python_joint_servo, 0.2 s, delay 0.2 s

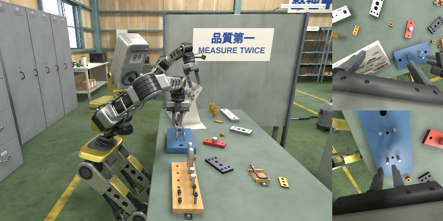R joints 128 21 -103 108 -56 82 -21, 338 -30 124, -1 -1 -100, 98 22 -1, 22. L joints 152 47 -111 99 -55 95 32, 395 209 290, 29 -9 -95, -30 -96 0, 110. Torso joints 238. Base. Camera 514 -1013 509, -22 93 -30, 97 23 0
right.servo_j([2.230, 0.358, -1.791, 1.888, -0.969, 1.439, -0.374])
right.gripper.move(0.022)
left.servo_j([2.651, 0.825, -1.943, 1.724, -0.966, 1.656, 0.563])
left.gripper.move(0.110)
torso.move(0.238)
base.move(0.000, 0.000, 0.000)

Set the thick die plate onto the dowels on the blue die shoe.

right.servo_j([2.228, 0.357, -1.792, 1.887, -0.970, 1.439, -0.374])
left.servo_j([2.650, 0.825, -1.943, 1.722, -0.963, 1.657, 0.562])
base.move(-0.001, 0.000, 0.007)
